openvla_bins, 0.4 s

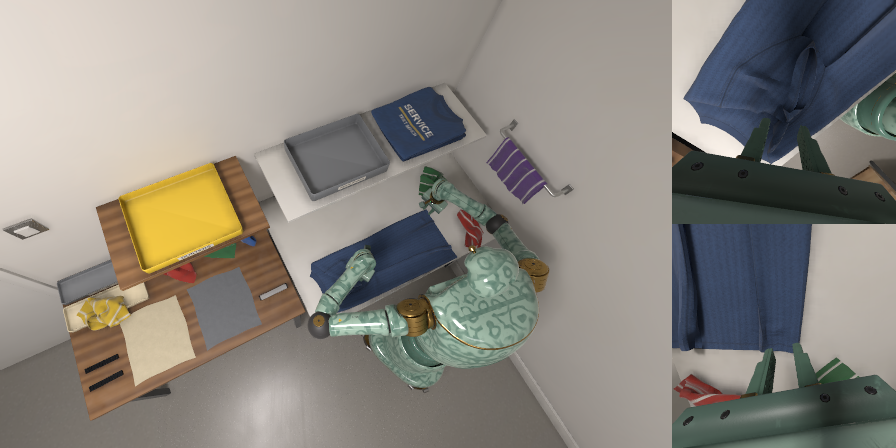R 447 -69 1703, -8 39 92, -67 -70 25, 26. L 91 224 1526, -8 40 91, 84 52 -16, 39. Base. Camera 2344, 7 -39 -92

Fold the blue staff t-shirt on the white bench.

128 128 128 128 128 128 59 128 128 128 128 128 128 90 127 136 130
